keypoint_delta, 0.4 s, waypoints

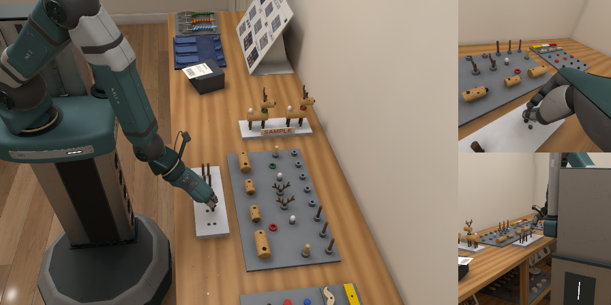R -28 816 637, 36 89 29, 62 0 -78, 0, tips 15 34 125, 17 53 126, 6 43 70. Base. Camera 1707, 1 71 71, 100 -2 0

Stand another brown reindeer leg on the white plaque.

R500505500499501500500501500t501507498i500498499m500500500 B500500500
